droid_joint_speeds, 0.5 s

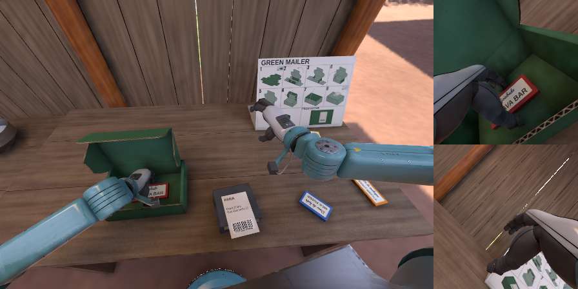R joints 47 73 -67 139 -20 -60 91, 497 -248 980, 67 6 -74, 74 6 67, 78, tips 15 0 124, 21 93 125, 4 94 125. L joints 43 39 -65 118 16 -76 60, 455 132 798, 0 0 -100, -99 15 0, 73, tips 15 -3 125, 21 -91 125, 4 -91 125. Torso joints 284. Base. Head -15 49. Camera 152 -20 1335, 63 -17 -76, -26 -97 0

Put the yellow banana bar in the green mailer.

[0.12, 0.18, 0.07, -0.38, 0.77, 0.25, -0.20, 0.28, 0.000, 0.012, 0.001, 0.000, -0.015, 0.000, 0.000, -0.007, 0.001, 0.15, 0.02, 0.13, 0.24, 0.22, -0.31, -0.04, 0.23, 0.000, 0.000, 0.000, 0.000, 0.000, 0.000, 0.000, 0.000, 0.000, 0.000, 0.000, 0.000, 0.000, 0.00, 0.00]
